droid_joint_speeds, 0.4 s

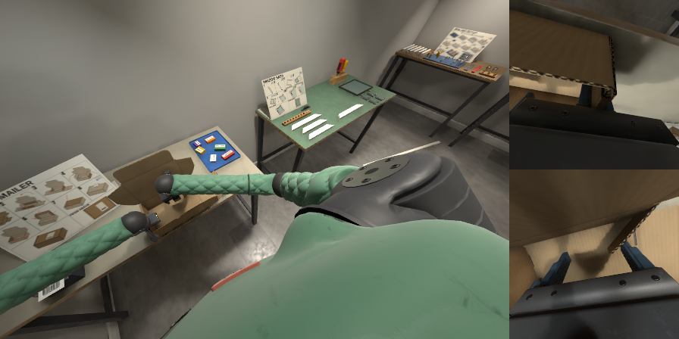R joints 32 20 -59 99 22 -88 59, 713 11 50, 32 0 -95, -2 -100 0, 92. L joints 59 45 -102 110 31 -63 -96, 662 173 24, 39 -1 -92, 1 100 0, 9. Torso joints 932. Base. Camera 121 -44 845, 49 -38 -79, -60 -80 0

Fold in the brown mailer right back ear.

[0.02, 0.00, 0.03, 0.05, 0.02, -0.06, -0.01, 0.16, 0.00, 0.00, 0.00, 0.01, 0.00, -0.01, 0.00, 1.00, 0.000, 0.000, -0.001, -0.002]
